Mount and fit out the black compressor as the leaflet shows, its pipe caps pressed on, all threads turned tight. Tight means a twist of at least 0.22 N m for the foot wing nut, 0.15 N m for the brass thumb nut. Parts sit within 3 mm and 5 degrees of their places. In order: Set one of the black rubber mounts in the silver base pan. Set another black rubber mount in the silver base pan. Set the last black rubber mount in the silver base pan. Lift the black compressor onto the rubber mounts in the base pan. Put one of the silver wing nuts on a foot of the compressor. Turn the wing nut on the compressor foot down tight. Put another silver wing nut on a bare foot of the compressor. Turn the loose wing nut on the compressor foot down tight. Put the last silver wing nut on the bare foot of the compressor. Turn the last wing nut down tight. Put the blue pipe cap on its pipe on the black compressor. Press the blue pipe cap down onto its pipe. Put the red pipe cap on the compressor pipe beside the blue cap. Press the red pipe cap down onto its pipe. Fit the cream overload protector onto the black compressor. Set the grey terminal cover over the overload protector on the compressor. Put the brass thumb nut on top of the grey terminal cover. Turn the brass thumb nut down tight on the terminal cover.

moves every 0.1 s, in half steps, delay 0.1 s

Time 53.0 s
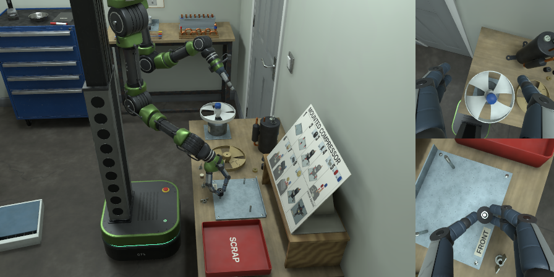C536 R516788549523587457413499451017t500481644i512517646m488515646e423722620 L528731687551585512524500403120t500569646i512432647m488432647e424722727

R499510501
R499522501
R499532501
R497532500t500513495i500487495m500487495
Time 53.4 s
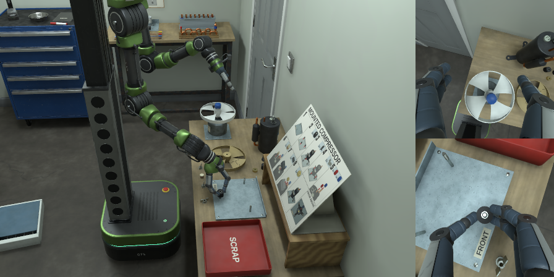C536 R516791549523587456413499451018t500481644i512517646m488515646e424722620 L528731687551585512524500403120t500569646i512432647m488432647e424722727

R496522502t500505499i500495499m500496499
Rt500500499i500501500m500501500
Rt500499500i500502500m500502500
Rt500498500i500503500m500503500
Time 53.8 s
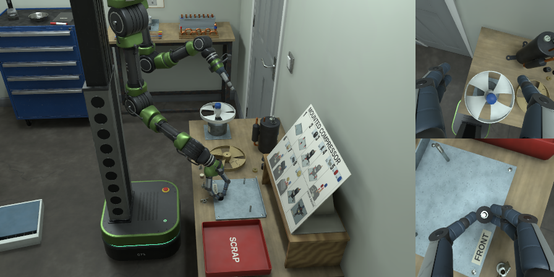C536 R516794549523587456413499451023t500478644i512519646m488517647e424722619 L529731687551585512524500403120t500569646i512432647m488432647e424722727

R499498501t500497500i500503500m500504500
Rt500494501i500506500m500509500
Rt500494501m500507500
Rt500498501i500504500m500505500
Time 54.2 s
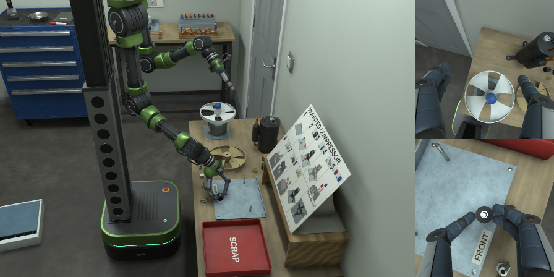C536 R516794549523587457413499451034t500473645i512524646m488524647e424722619 L528731687551585512524500403120t500569646i512432647m488432647e424722727

hold
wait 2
R503480506t500497500i500503500m500503500
R510462512
R532446533500496500500
